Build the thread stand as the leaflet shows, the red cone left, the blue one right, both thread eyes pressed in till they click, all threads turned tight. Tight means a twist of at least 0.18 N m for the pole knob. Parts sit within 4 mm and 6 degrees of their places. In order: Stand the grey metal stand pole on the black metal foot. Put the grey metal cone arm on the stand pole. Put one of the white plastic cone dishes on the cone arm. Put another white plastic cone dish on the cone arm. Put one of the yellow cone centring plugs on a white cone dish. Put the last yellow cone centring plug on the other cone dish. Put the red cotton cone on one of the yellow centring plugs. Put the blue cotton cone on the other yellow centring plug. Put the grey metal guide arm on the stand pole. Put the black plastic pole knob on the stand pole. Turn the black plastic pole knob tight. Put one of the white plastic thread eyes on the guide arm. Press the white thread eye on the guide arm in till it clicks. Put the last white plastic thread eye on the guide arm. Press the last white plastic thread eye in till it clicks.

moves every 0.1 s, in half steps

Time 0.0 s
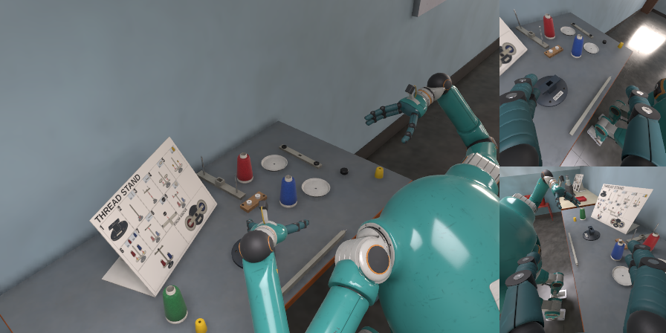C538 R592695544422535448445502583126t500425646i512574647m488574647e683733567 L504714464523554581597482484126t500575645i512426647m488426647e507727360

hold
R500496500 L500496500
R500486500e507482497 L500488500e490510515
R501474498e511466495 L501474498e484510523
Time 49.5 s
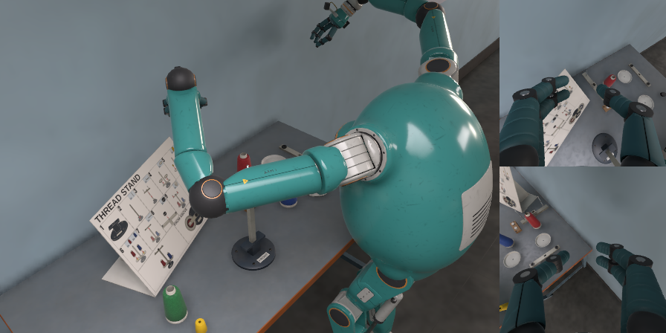C538 R553676678430570490485500599039t500471645i512528647m488528647e639638624 L443664537488571570599500516040t500529645i512472647m488473646e467658432

Lt500501501i500499500m500498501
Lt500512504i500489503m500488504
Lt500528504i500473503m500474504
Lt500539500i500461500m500461500
Lt500534497m500468498
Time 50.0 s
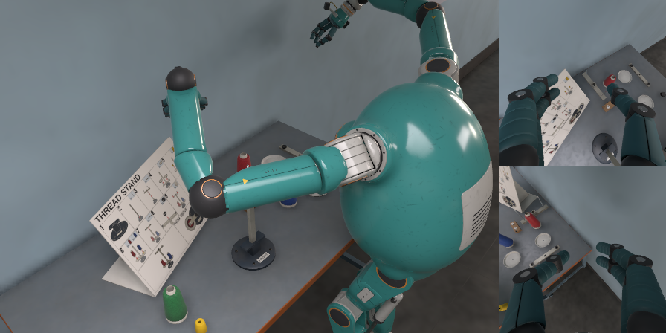C538 R553676678430570490485500599039t500471645i512528647m488528647e639638624 L443664537489571570599500516088t500554650i512448651m488449651e467658432

Li500478496m500477496
Lt500510497i500489497m500489497
hold
Lt500501499
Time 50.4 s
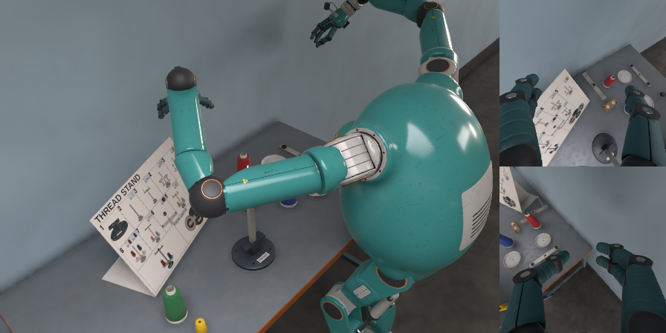C538 R553676678430570490485500599039t500471645i512528647m488528647e639638624 L443664537489571570599500516126t500575646i512427647m488427647e467658432

Li500499500 B499500498
B498502489
B496504476
B494506463
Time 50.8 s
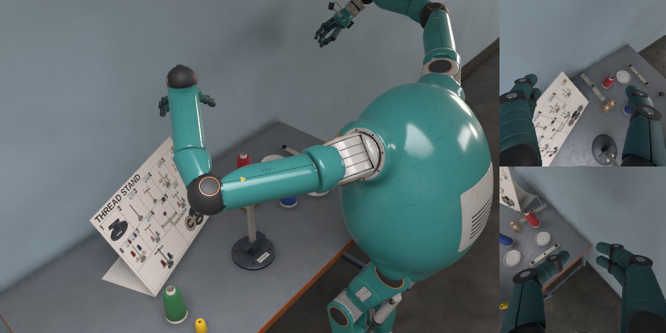C538 R559676678430571492489500599039t500471645i512528647m488528647e644638621 L444664541491571570599500513126t500574645i512426647m488427646e465658435

B492508451
B490511441
B488512434
B488513428
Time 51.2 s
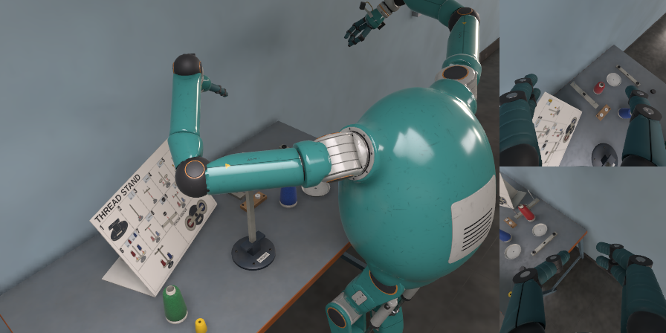C538 R590676675429570504506500600039t500471645i512528647m488528647e664638605 L453664559503571571600500496126t500575645i512426647m488427646e456658451

B488513425
B488513424
R499502502498500499500 B488513426
B488512431
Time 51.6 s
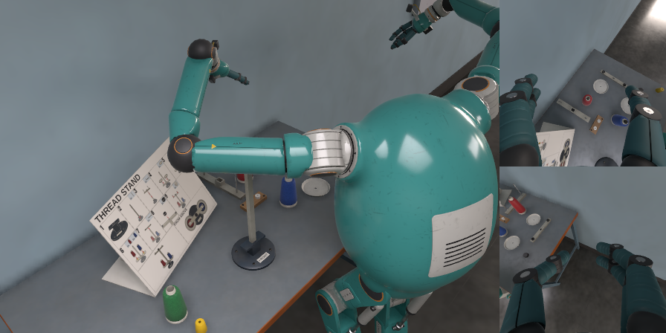C538 R629676662432571520528500596039t500471645i512528647m488528647e685638578 L471664580519571568596500474126t500575645i512426647m488427646e449658475

B489511438
B491509447
B493507456
R499502502 B495505468
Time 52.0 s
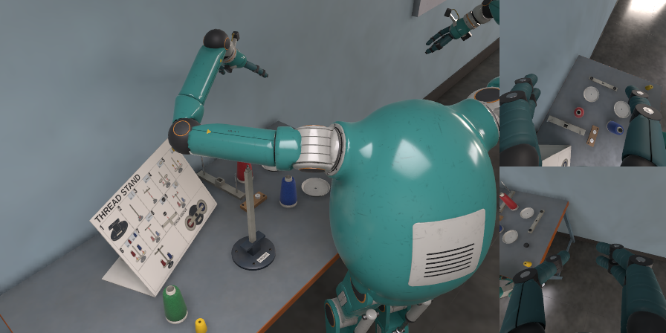C538 R656676648436571531544500590039t500471645i512528647m488528647e697638555 L486664593530571564591500458126t500575645i512426647m488427646e447658493

B497503482
hold
hold
hold
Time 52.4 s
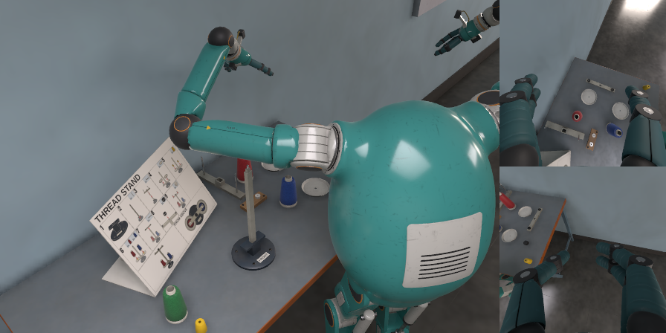C538 R661676645437571533546500589039t500471645i512528647m488528647e699638551 L489664595532571563589500455126t500575645i512426647m488427646e447658496

hold
hold
hold
Le497482491
Le496460481
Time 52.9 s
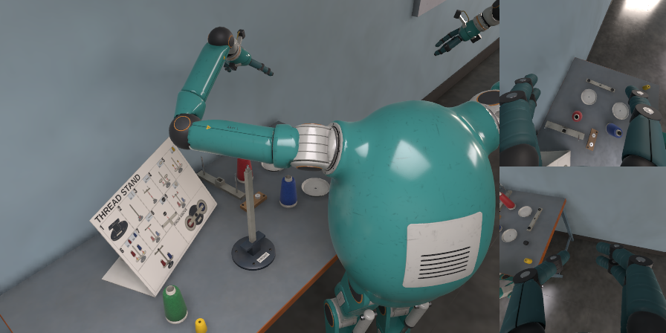C538 R661676645437571533546500589039t500471645i512528647m488528647e699638551 L489664595532571563589500455126t500575645i512426647m488427646e447657496

Le497448476
Le499450477
L500502500e501454481
Le503456482
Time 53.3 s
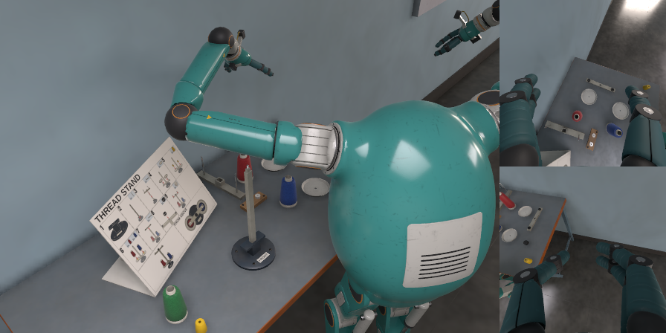C538 R661676645437571533546500589039t500471645i512528647m488528647e699638551 L489664595532571563589500455126t500575645i512426647m488427646e447646491

Le503464485
L498500499e504468488
Le504470488
Le504472491
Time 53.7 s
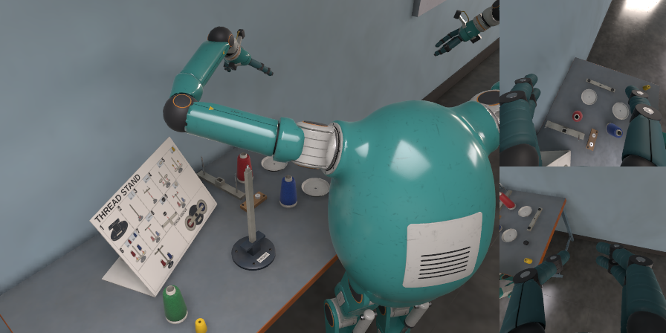C538 R661676645437571532546500589039t500471645i512528647m488528647e699638551 L489664595532571563589500455126t500575645i512426647m488427646e447639489

Le502474490
Le502476494
Le505478493
Re497494501 Le505478493
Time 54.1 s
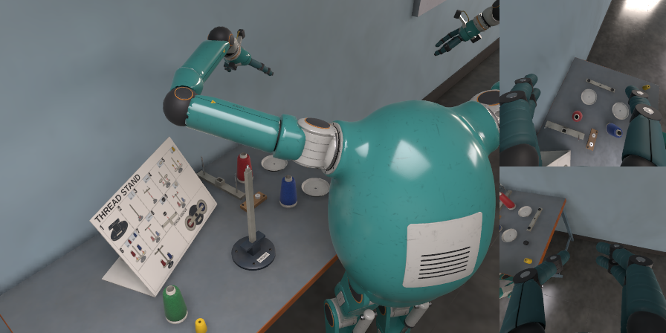C538 R661676645437571533546500589039t500471645i512528647m488528647e699637551 L489664595532571563589500455126t500575645i512426647m488427646e448634487

Re500496500 Le506478495
L499508502500500500500
Re502498497 Le505482493
Le507476493
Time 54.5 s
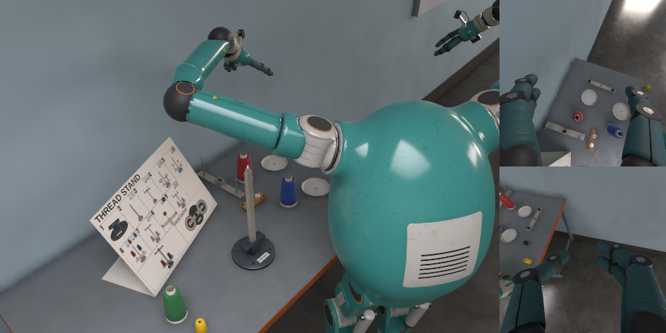C538 R661676645437571533546500589039t500471645i512528647m488528647e699637551 L489664596532571563589500455126t500575645i512426647m488427646e449630486

Re502508501 L501498498e506476495
Le506486499
hold
hold
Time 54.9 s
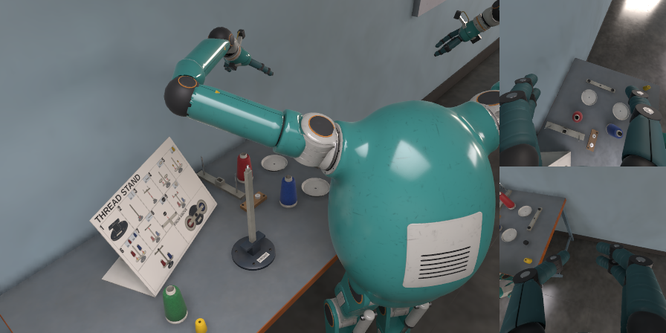C538 R661677645437571532546500589039t500471645i512528647m488528647e699638551 L489664595531571563589500455126t500575645i512426647m488427646e451627486

hold
hold
hold
L481492496498496499500t500491500i500508500m500509500
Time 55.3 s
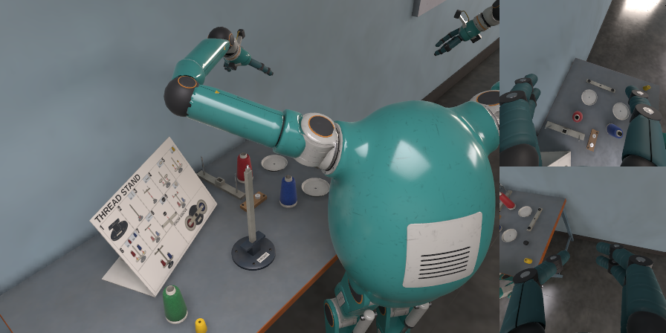C538 R661676645437571533546500589039t500471645i512528647m488528647e699638551 L489664595531571563589500455126t500575645i512426647m488427646e451627486

L456486489494490501500t500487500i500512500m500512500
L430498481488478504500t500488500i500511500m500512500
L417520476480466508500t500491500i500510500m500511500
L414544477475458507500t500494500i500511500m500511500
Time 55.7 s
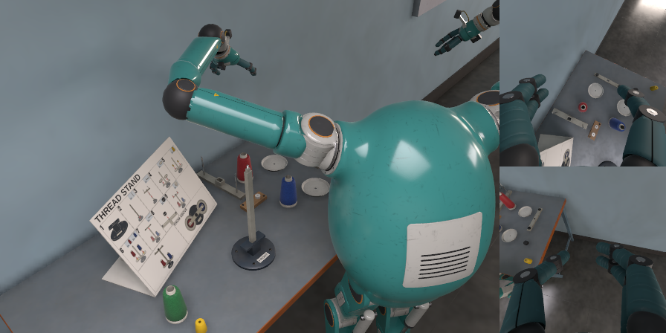C538 R661676645437571533546500589039t500471645i512528647m488528647e699638551 L475664592520577561595500470104t500561646i512439647m488440647e450627482

L419560480474456506500t500495500i500511500m500512500
L428574484473454503500t500495500i500511500m500511500e503498514
L439582487473456501500t500494500i500511499m500512496
L448588488474456499500t500493499i500511494m500512491
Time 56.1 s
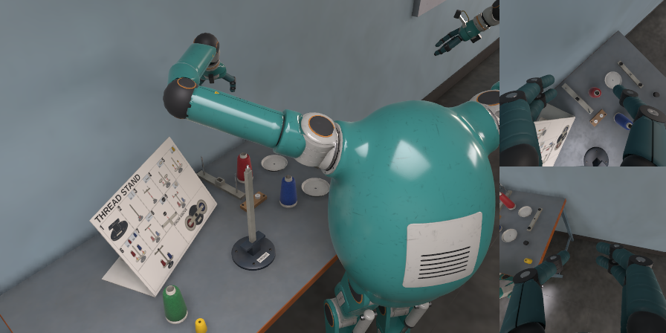C538 R661676645437571533546500589039t500471645i512528647m488528647e699638551 L459679588499588548600499503084t500554646i512452647m488454646e450627485

L454598490473456496500t500492500i500511490m500513486
L463598494475456495500t500491497i500512485m500511487
L469602496475456495500t500491494i500509488m500503493
L473604496476456493500t500491491i500504493m500503497e513518562
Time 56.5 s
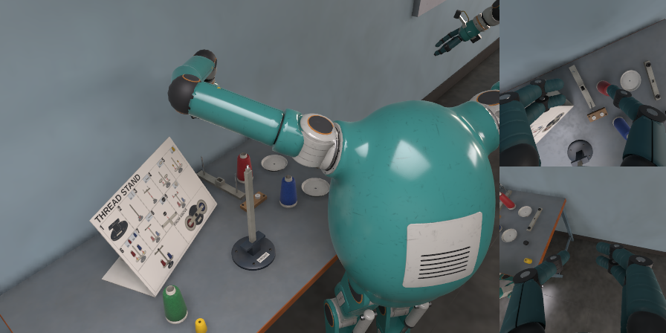C538 R661676645437571533546500589039t500471645i512528647m488528647e699638551 L450701586490596527594500535058t500544643i512468633m488469632e451630496

L478606497478456490500t500489488i500502498m500501499e515524566
L482604497480456486500t500489494e515534569
L487608498479458485500t500491500i500507498m500507498
L490602500483464486500t500502501i500501500m500501500
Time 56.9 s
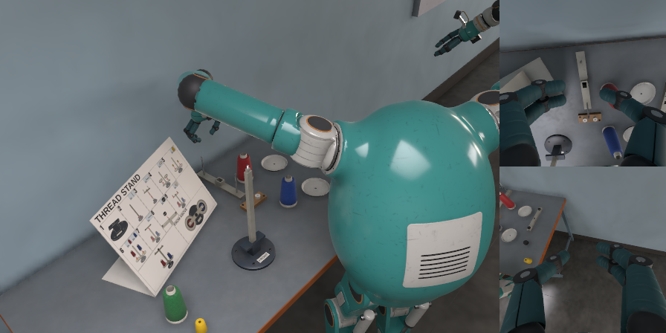C538 R661676645437571533546500589039t500471645i512528647m488528647e699638551 L446724585494599508577500564043t500531634i512471630m488471630e455638510

L493598500486470488500t500501495m500499500
L494580498493480493500t500501494
L498556499498488496500t500496498i500503499m500503499
L500528500t500501500i500499500m500499500
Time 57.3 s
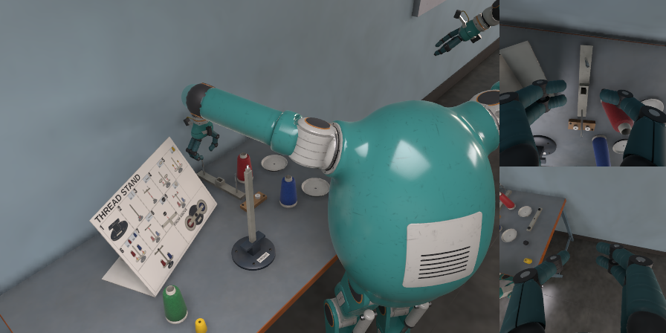C538 R661676645437571533546500589039t500471645i512528647m488528647e699638551 L445741585500600500565500576043t500531630i512471630m488471630e457649518

Lt500497499i500502500m500502500
L500500500500500500500t500501499i500498501m500498501
Lt500500499
hold
Lm500499500
Li500499500
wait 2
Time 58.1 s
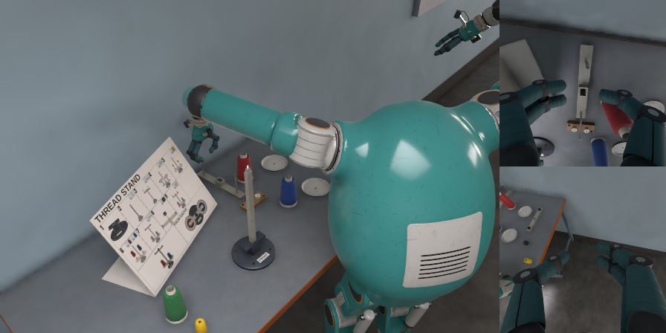C538 R661676645437571533546500589039t500471645i512528647m488528647e699638551 L445742585500600500565500576044t500531630i512470631m488470631e457649519

L502520501500502500500
L502542504
L504566505500504500500
L504578505500504500500
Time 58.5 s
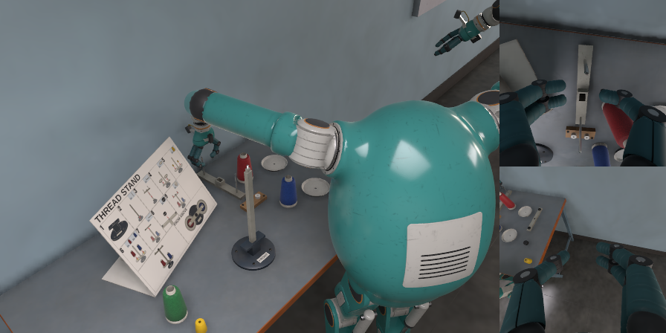C538 R661676645437571533546500589039t500471645i512528647m488528647e699638551 L446751585500600500566500575044t500531630i512470631m488470631e458655521

L502584501
L500578500
L500560500
L500540500
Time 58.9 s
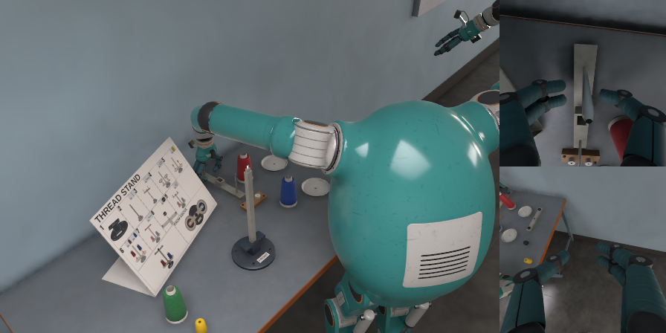C538 R661676645437571533546500589039t500471645i512528647m488528647e699638551 L446767585501600500567500575044t500531630i512470631m488470631e462667525

L500524500
L500518500499500502500
L500514500
L500512500
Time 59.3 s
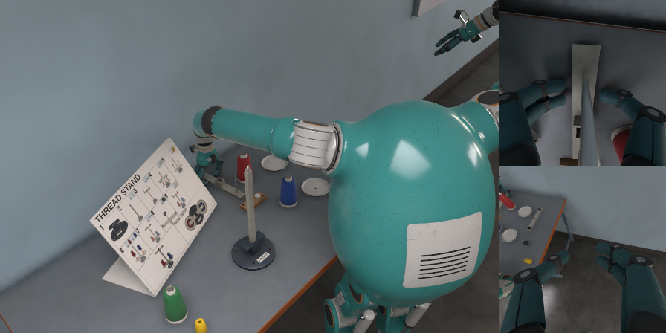C538 R661676645437571533546500589039t500471645i512528647m488528647e699638551 L446771586500600500567500574044t500531630i512470631m488470631e464671526

L500508500
hold
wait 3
L500504500
L500508500
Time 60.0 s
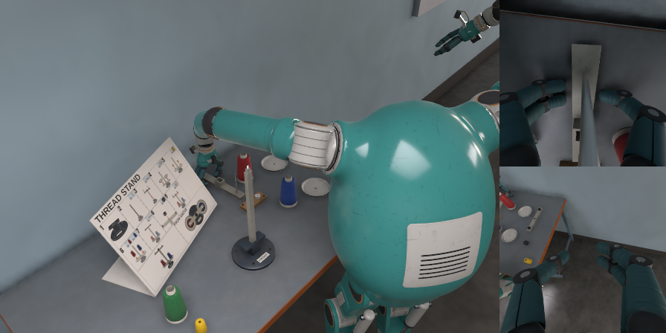C538 R661676645437571533546500589039t500471645i512528647m488528647e699638551 L446772586500600500567500574044t500531629i512470631m488470630e464671526

hold
hold
hold
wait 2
L500504500t500494501i500505501m500504501
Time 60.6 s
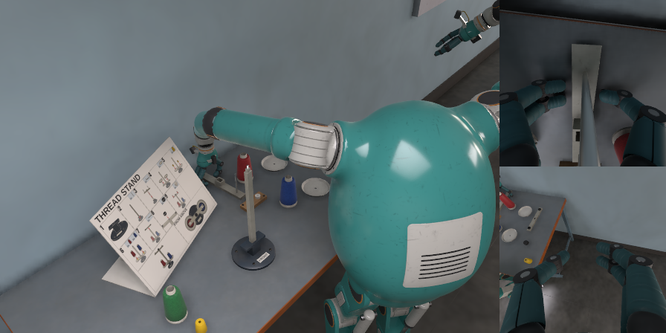C538 R661676645437571533546500589039t500471645i512528647m488528647e699638551 L446772586500600500567500575044t500531629i512470630m488470630e464672526

L500500500
Lt500495500i500505500m500505500
Lt500497500i500505500m500505500
Li500505500m500505500
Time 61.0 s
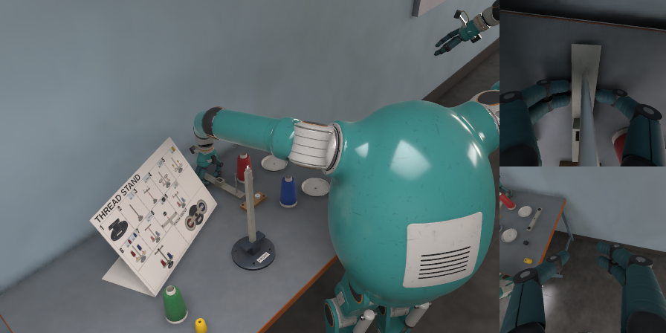C538 R661676645437571533546500589039t500471645i512528647m488528647e699638551 L446772586500600500567500574033t500525629i512475631m488475630e464671526

Lt500498500i500505500m500505500
Lt500498500i500505500m500505500
Lt500497500i500505500m500505500
Lt500501500i500501500m500501500
Lt500494497i500505498m500504498
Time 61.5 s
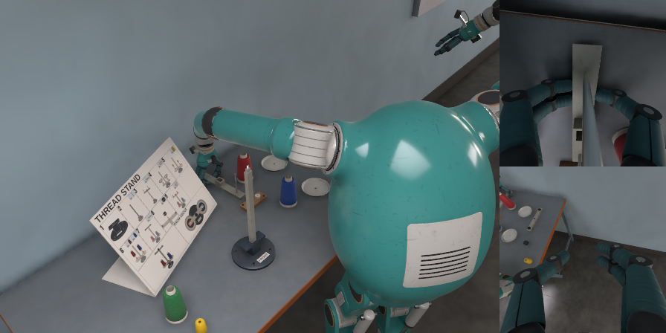C538 R661676645437571533546500589039t500471645i512528647m488528647e699638551 L446772586500600500567500574027t500524630i512480631m488480631e464671526

Lt500488493i500510494m500509495
Lt500483491i500514493m500513493
Li500513493
Lt500483492i500515494m500514494
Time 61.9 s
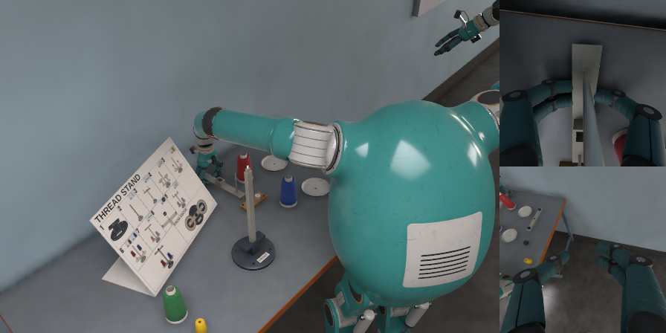C538 R661676645437571533546500589039t500471645i512528647m488528647e699638551 L446772586500600500567500574024t500522629i512481630m488481630e464671526

hold
Lt500483491
L500498500i500515493
L500484500
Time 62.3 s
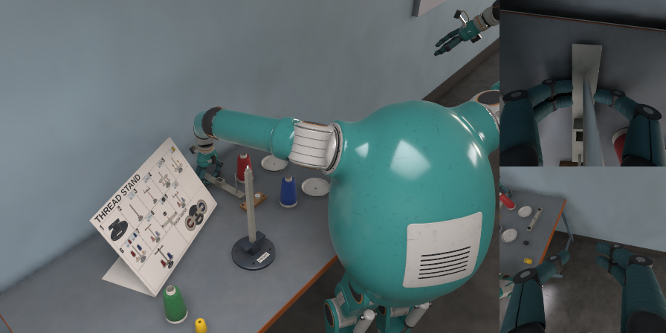C538 R661676645437571533546500589039t500471645i512528647m488528647e699638551 L446772586500600500567500574024t500522629i512481630m488481630e464671526

L500466500
L500444500e487448491
L501426498
L503408492
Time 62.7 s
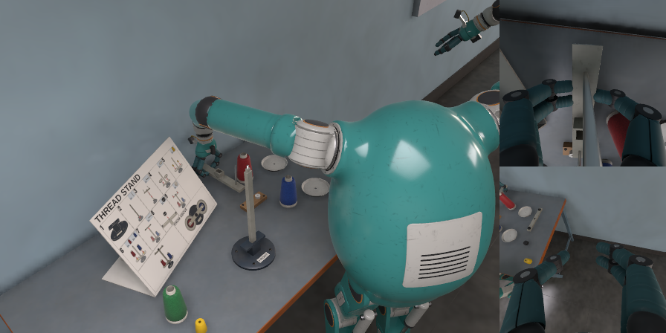C538 R661676645437571533546500589039t500471645i512528647m488528647e699638551 L446759585499600500567500574024t500522629i512481630m488481630e461661524

L505400486
L505394486499500497500
L503396485
L504396483
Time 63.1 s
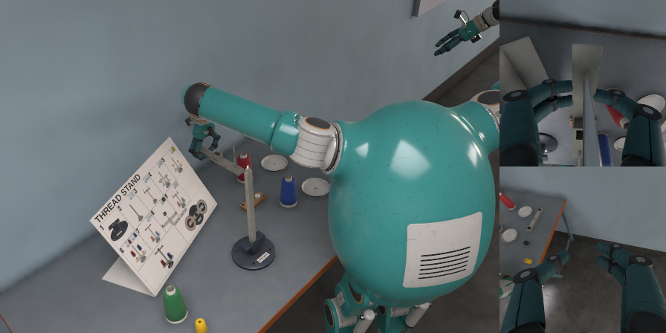C538 R661676645437571533546500589039t500471645i512528647m488528647e699638551 L447736582500600500567500574024t500522629i512481630m488481630e456646516

L506396485e491444464
L505396486e496446468
L503396485
L503394485
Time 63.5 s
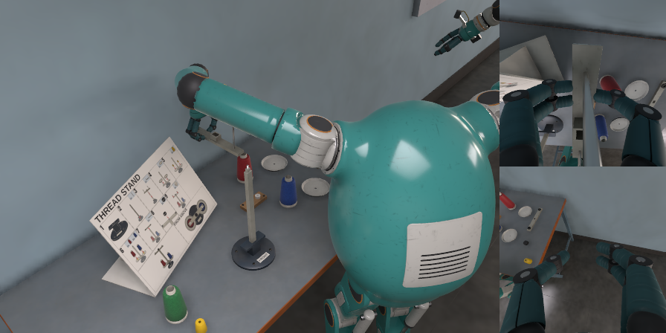C538 R661676645437571533546500589039t500471645i512528647m488528647e699638551 L448714579500600500567500574024t500522629i512481630m488481630e454635507

L503394485
L504396483
L506396485
L505398486
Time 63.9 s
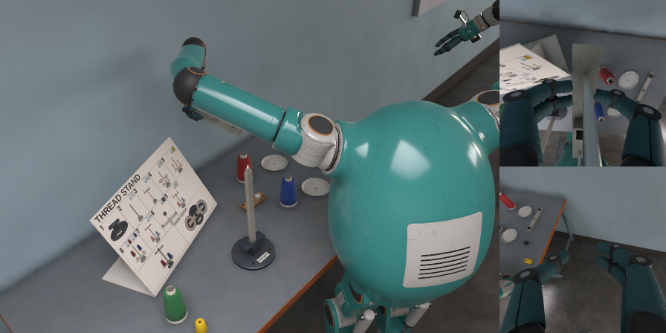C538 R661676645437571533546500589039t500471645i512528647m488528647e699638551 L448691575499600500567500574024t500522629i512481630m488481630e454628500

L504406488e506470487
L502424490499500497500e507476493
L503446492e505484496
L501474496
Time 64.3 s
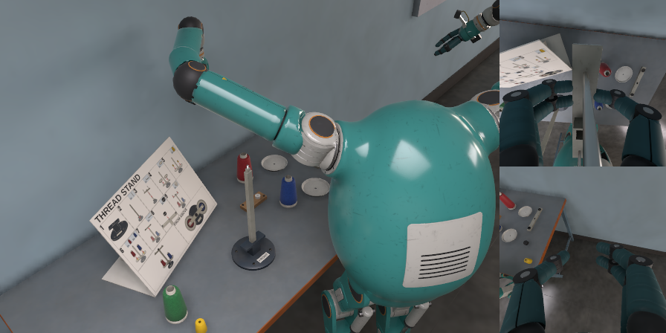C538 R661676645437571533546500589039t500471645i512528647m488528647e699638551 L449676573500600501567500574024t500522629i512481630m488481630e455623498

hold
hold
hold
L500498500 B500500501
B495497510
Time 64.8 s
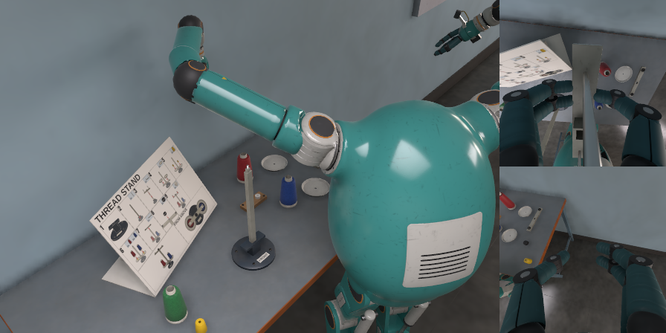C538 R661676645437571533546500589039t500471645i512528647m488528647e699638551 L449676573500600500567500574024t500522629i512481630m488481630e455623498

B486493526
B477487543
L504494491500500500500 B470483555
B466481563
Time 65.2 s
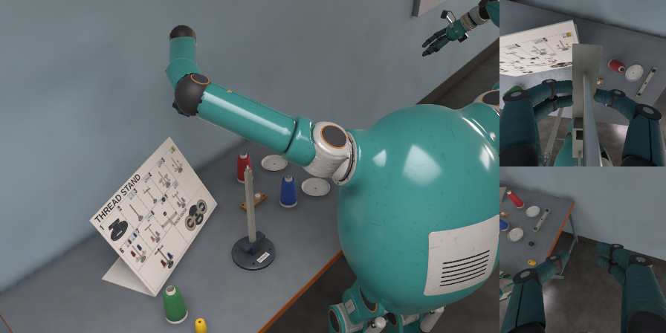C538 R647676645434571525536500593039t500471645i512528647m488528647e696638556 L445676549500600500558500582024t500522629i512481630m488481630e460623475

B466481564
B469482559
B474485549
B482490534
